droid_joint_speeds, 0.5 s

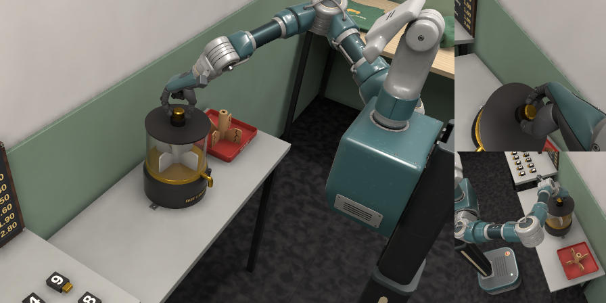R joints 114 30 -115 102 -105 54 -117, 587 -8 293, -1 -1 -100, 96 29 -2, 34, tips 14 22 125, 24 71 125, 6 71 125, -10 40 66, -21 39 59. Torso joints 713. Base. Camera -39 868 1054, 36 -68 -64, -84 -53 10

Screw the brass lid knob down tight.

[-0.03, 0.06, 0.03, -0.02, 0.13, -0.11, -0.37, 0.76, 0.001, 0.009, 0.000, 0.000, -0.016, 0.002, 0.002, -0.005, 0.000, 0.000, 0.000, 0.000, 0.000, 0.000, 0.000, 0.000, 0.000, 0.000, 0.000]
